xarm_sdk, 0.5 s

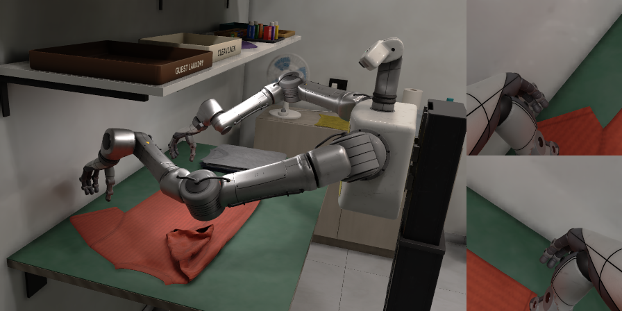R 793 -212 90, 0 0 -100, 100 0 0, 59, tips 12 13 134, 25 89 135, 7 89 135, -12 89 131. L 854 228 90, 0 0 -100, -96 28 0, 59, tips 12 -13 134, 25 -89 135, 6 -89 135, -12 -89 131. Base. Camera -5 1339 720, 33 -88 -33, -93 -37 6
right.set_servo_cartesian([792.8, -212.4, 90.4, 179.9, 0.0, 90.1])
right.set_gripper_position(486)
right.move_thumb(12.5, 13.4, 134.2)
right.move_index(24.7, 88.7, 135.5)
right.move_middle(6.6, 88.9, 135.4)
right.move_ring(-11.6, 89.4, 131.1)
left.set_servo_cartesian([854.3, 228.1, 89.9, -179.8, -0.1, -106.2])
left.set_gripper_position(488)
left.move_thumb(12.4, -13.1, 134.3)
left.move_index(24.7, -88.8, 135.2)
left.move_middle(6.4, -88.8, 135.2)
left.move_ring(-11.8, -88.5, 131.3)
base.move(0.0, 0.0, 0.0)

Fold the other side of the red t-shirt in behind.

right.set_servo_cartesian([789.7, -216.8, 70.8, 180.6, -0.3, 90.1])
right.set_gripper_position(470)
right.move_thumb(12.5, 14.3, 134.2)
right.move_index(24.7, 88.2, 135.5)
right.move_middle(6.5, 88.3, 135.4)
right.move_ring(-11.6, 88.9, 131.2)
left.set_servo_cartesian([861.3, 222.9, 70.6, -180.5, -0.1, -111.5])
left.move_thumb(12.8, -13.2, 134.3)
left.move_index(24.6, -88.2, 135.2)
left.move_middle(6.4, -88.2, 135.2)
left.move_ring(-11.8, -88.7, 131.3)
base.move(-0.1, 0.0, 0.0)
